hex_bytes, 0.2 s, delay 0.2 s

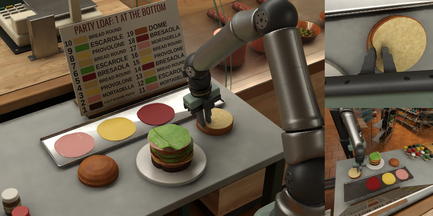R 128 1036 1395, 14 99 9, 84 -17 52, 14. Camera 1070, -1 58 82, 100 1 0

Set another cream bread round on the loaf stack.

8038127C8800800800E9E
